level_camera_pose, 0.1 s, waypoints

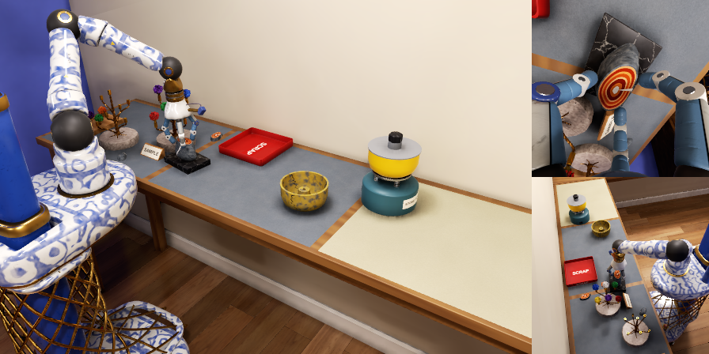R -307 688 1465, 3 100 0, -74 2 -67, 56, tips 0 -39 147, 30 16 146, -30 17 146. Base. Camera 1631, -2 50 87, 100 3 0
R423672616503600500426502433056t500500500i500500500m500500500 B500500500

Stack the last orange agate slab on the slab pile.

R423672616503600500426502433060i504503501m497502501
